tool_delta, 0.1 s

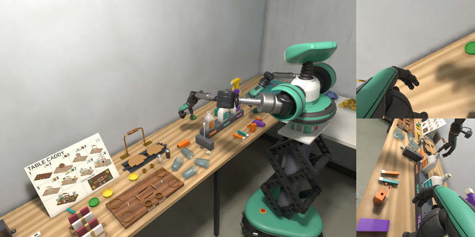R 500 925 1638, 0 100 1, -94 0 -34, 61, tips 15 9 125, 24 85 126, 6 85 126, -10 40 66, -21 39 59. L -3 938 1526, 8 100 -4, 82 -9 -56, 56, tips 15 -11 125, 24 -82 126, 7 -82 125, -10 -41 66, -22 -39 60. Base. Camera 1100, -4 52 85, 100 7 0

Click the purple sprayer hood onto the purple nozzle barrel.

R518491554500501476499t500500500i500500500m500500500r500500499l500500500 L500500500500500500501t500500500i500500500m500500500r500500500l500500500 B500500500
